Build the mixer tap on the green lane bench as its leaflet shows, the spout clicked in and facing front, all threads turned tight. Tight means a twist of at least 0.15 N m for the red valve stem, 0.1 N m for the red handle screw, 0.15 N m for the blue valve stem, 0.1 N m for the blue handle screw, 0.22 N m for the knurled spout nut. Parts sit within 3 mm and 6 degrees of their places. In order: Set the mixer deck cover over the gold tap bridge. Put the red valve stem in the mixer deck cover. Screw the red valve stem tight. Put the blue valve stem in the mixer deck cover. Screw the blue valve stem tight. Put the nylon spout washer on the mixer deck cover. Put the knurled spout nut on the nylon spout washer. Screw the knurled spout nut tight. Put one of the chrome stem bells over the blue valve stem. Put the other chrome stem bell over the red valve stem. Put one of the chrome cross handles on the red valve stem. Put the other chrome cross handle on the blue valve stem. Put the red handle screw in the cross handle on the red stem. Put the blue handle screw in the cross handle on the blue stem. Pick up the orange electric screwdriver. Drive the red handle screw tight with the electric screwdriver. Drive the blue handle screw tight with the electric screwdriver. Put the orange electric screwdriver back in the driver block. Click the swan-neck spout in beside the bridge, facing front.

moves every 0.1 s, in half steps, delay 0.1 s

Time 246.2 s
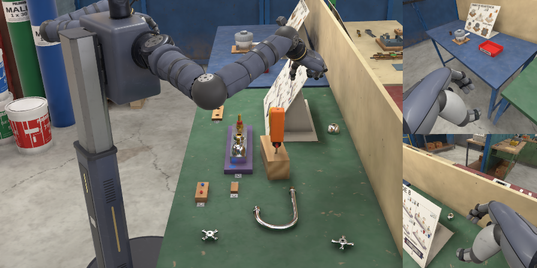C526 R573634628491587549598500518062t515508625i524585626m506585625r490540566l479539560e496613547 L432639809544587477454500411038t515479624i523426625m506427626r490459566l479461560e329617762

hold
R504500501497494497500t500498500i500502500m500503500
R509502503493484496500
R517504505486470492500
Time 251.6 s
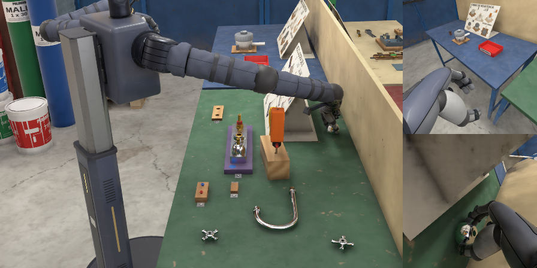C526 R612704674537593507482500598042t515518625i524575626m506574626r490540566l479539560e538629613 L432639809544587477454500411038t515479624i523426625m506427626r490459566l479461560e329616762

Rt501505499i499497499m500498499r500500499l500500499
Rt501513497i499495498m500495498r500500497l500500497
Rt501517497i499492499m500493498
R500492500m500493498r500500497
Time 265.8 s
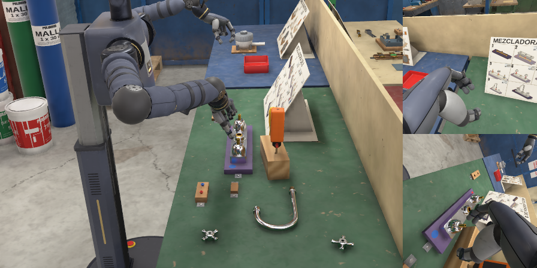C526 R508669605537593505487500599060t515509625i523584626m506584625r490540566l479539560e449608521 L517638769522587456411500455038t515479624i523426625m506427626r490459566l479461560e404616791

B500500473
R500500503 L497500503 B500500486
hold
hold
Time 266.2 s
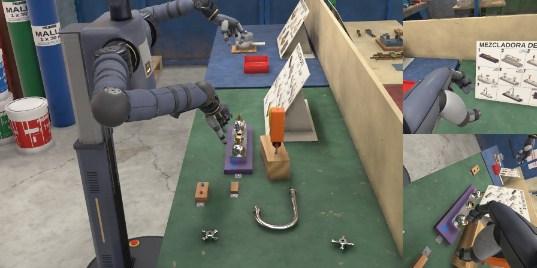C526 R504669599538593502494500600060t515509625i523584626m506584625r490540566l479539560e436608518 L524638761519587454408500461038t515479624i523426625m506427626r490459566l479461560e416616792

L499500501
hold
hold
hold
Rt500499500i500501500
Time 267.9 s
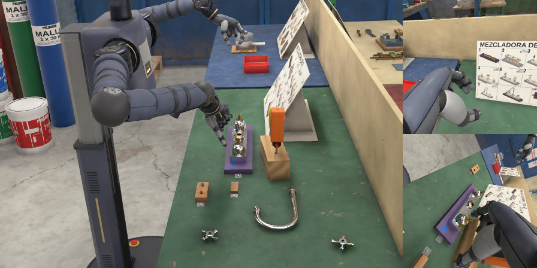C526 R504670598537593501497500600064t515492624i515597626m506543574r490540566l479539560e436608518 L524639762519587454408500461038t515479624i523426625m506427626r490459566l479461560e415616791

R492510459502540510500t500511500
R491512446503554514500t500509499i500493499
R489514439506562517500t500510500i500489500
R491514438507568515500t500511500i500488500
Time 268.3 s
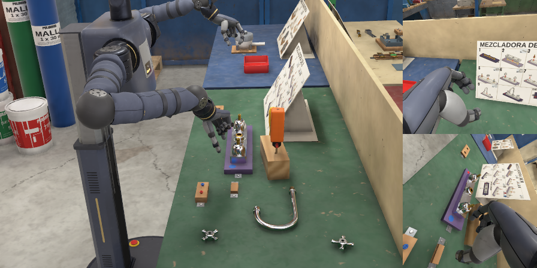C526 R502672589528596493529499596044t515506624i515587626m506543574r490540566l479539560e428609517 L524638762519587454408500461038t515479624i523426625m506427626r490459566l479461560e415616791

R492514439507572515500t500502500i500499500
R492514442510572515500t500508499i500494499m500500498r500500499l500500499
R492512442513572515500t500502500i500497500m500501500r499500500l500499500
R492512442514572511500t500503500
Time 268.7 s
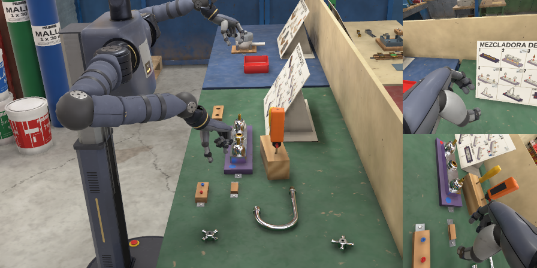C526 R499675576512599490573499568031t515514624i515578625m506543573r490540566l479539559e416609518 L524638762519587454408500461038t515479624i523426625m506427626r490459566l479461560e415616791

R492514442516572510500t500502500i500497500m500500501e455506509
R489514442517572508500t501509499i501490499m500500498r500500498l500501498e455506509
R489512442517572505500t500502500i500498500m500499500r501500500l500501500e456508510
R488512441517572503500i500503500
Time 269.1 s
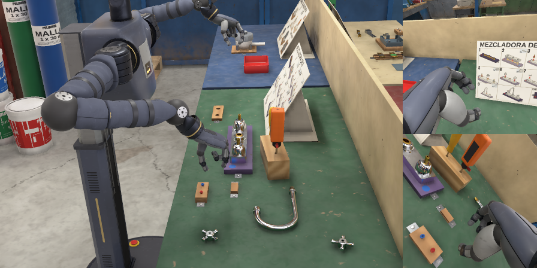C526 R497678563501600499598499521023t516520624i516571625m506544573r490540565l478539559e406610519 L524638762519587454408500461038t515479624i523426625m506427626r490459566l479461560e415617791

R488514441517572500500m500500501
R488514441517572497500r500500501
R488514441518572496500
R486514442518572493500e468520513
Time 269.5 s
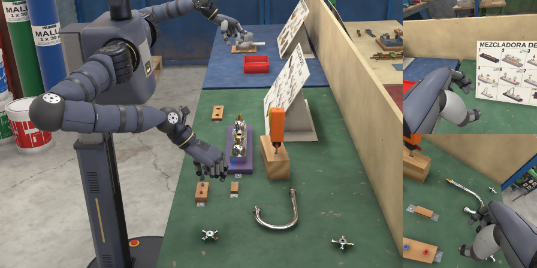C526 R494681551505599511595499468027t515518624i515576625m506544574r490540566l478540559e398611522 L524638762519587454408500461038t515479624i523426625m506427626r490459566l479461560e415616791

R486514442515572490500e469524512
R485514444514572488500e483516509
R485516444513570487500e496498501
R485518441511570486500e507486496
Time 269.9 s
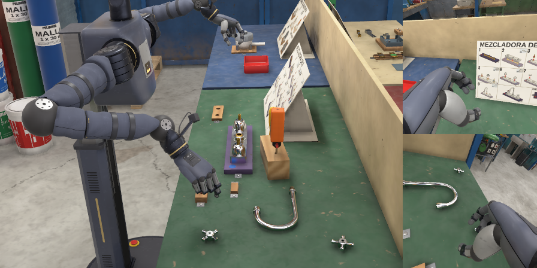C526 R491684539520597516565499424027t515518624i515576625m506544574r490540566l478540560e392615524 L524638762519587454408500461038t515479624i523426625m506427626r490459566l479461560e415616791

R485522438508570486500e521482490
R484524437507564484500e524482490
R485526438505556486500e525490491
R487522448504544490500
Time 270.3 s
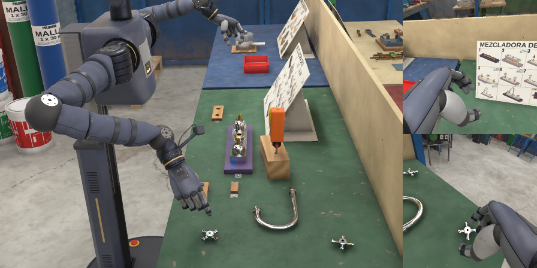C526 R488689525537592508522499402027t515518624i515576625m506544574r490540566l478540560e395612523 L524639762519587454408500461038t515479624i523426625m506427626r490459566l479461560e415616791

R491516463501528493500
R495510479500516497500
R497504492
hold
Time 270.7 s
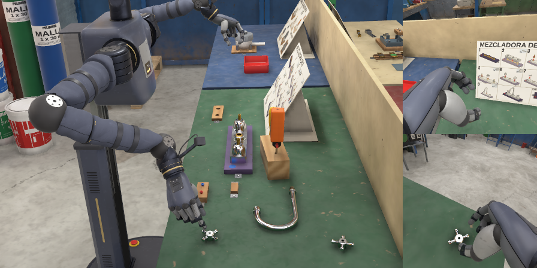C526 R487692518542591501503500400027t515518624i515576625m506544574r490540566l478540560e397612522 L524638762519587454408500461038t515479624i523426625m506427626r490459566l479461560e415616791

hold
R504508501500502500500
R507518501
R511534503500506500500e551494485
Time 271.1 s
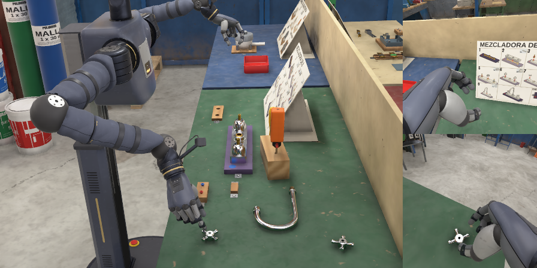C526 R487693518542591501502500400027t515518624i515576625m506544574r490540566l478540560e398612521 L524638762520587454408500461038t515479624i523426625m506427626r490459566l479461560e415616791

R513546501500508500500e570490482
R514548503500508500500e571494485
R511542503500506500500e559500491
R506528503
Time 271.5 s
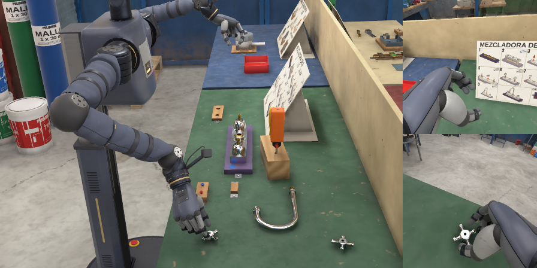C526 R490702518542591499497500400027t515518624i515576625m506544574r490540566l478540560e411611518 L524638762519587454408500461038t515479624i523426625m506427626r490459566l479461560e415616791

R500514500
hold
R499502501
hold
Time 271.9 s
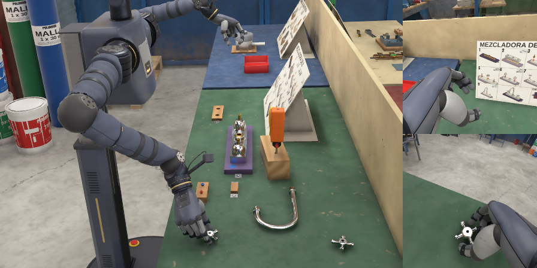C526 R490705519542591498496500400027t515518624i515576625m506544574r490540566l478540560e416611518 L524638762519587454408500461038t515479624i523426625m506427626r490459566l479461560e415616791

R500500500
hold
R500498497
Rt500505500i500496500
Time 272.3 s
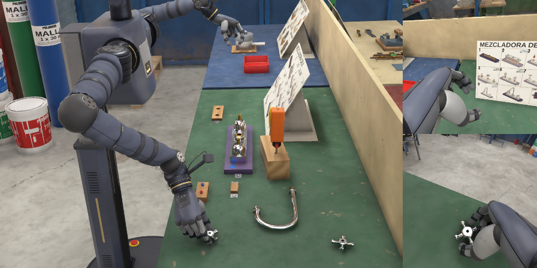C526 R490705519542591499496500400027t515518624i515576625m506544574r490540566l478540560e416611518 L524638762519587454408500461038t515479624i523426625m506427626r490459566l479461560e415616791

R501500499t500506500
R501500499i500496500
Rt500504500i500496500
Rt500504500i500496500
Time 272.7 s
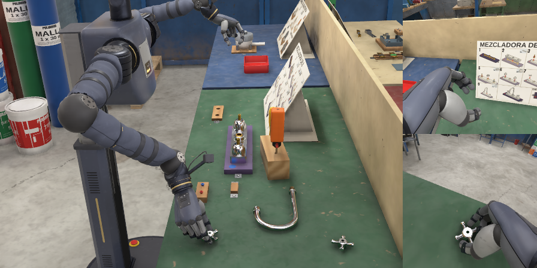C526 R490705518542591499496500400020t515523624i515572625m506544574r490540566l478540560e416611518 L524638762519587454408500461038t515479624i523426625m506427626r490459566l479461560e415616791

Rt500504500i500496500
Rt500504500i500496500
Rt500504500i500496500
Rt500504500i500496500
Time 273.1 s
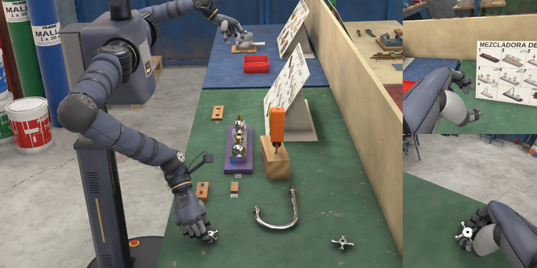C526 R490705518542591499496500400013t515527624i516567625m506544574r490540566l478540560e416611518 L524638762519587454408500461038t515479624i523426625m506427626r490459566l479461560e415616791

Rt500504500i500496500
Rt500501500i500499500
Rt500506498i500494498m500500499r500500499l501500499
Rt500511496i501489496m500500497r500500497l500500497
Rt501514496i502486496l501500497
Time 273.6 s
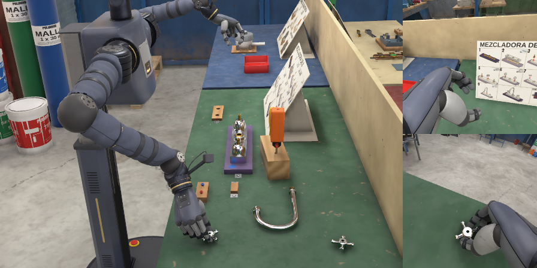C526 R490705518542591499496500400010t515529625i515565625m506544574r490540566l479540559e416611518 L524638762519587454408500461038t515479624i523426625m506427626r490459566l479461560e415616791

R500498500i502488496m500500497r500500497
R500492500t501514496m500500497r500500497l501501498
R500482500m500500497l500500498
R500470500i502488497m500500497r500500497l500500498
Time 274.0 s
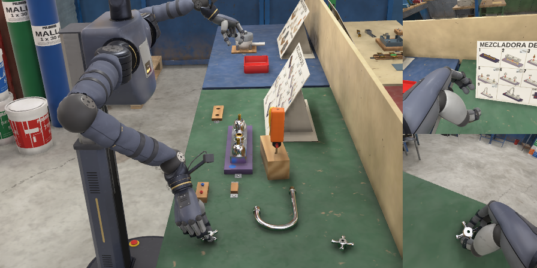C526 R490704518542591499496500400009t515530624i515564625m507544570r490540562l479540556e416611518 L524638762519587454408500461038t515479624i523426625m506427626r490459566l479461560e415616791

R500462500m500500497r500500497l500500498
R500466500
R500476503t502513496m500500497r500501497l500501498e489492500
R500488500
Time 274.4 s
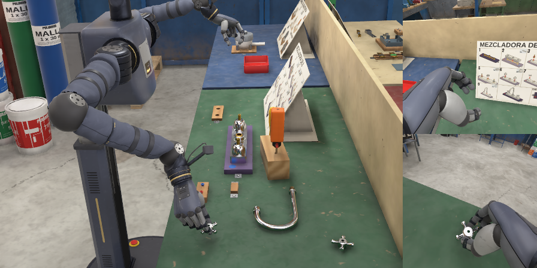C526 R490698518542591499496500400008t515531624i516564625m507544566r491540559l479540554e410610518 L524638762519587454408500461038t515479624i523426625m506427626r490459566l479461560e415616791

hold
Rm500501498r499501499l500501499
hold
R501498501
R509488506500496500500t502512497r500502499l500500499
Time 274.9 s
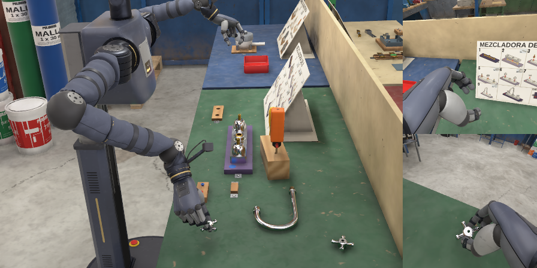C526 R490696518542591499496500400009t515531624i516564625m507545563r490541557l478542552e410609519 L524638762519587454408500461038t515479624i523426625m506427626r490459566l479461560e415616791

R517474511500490500500
R530450521500482500500
R541432529500474500500
R551418542500466500500
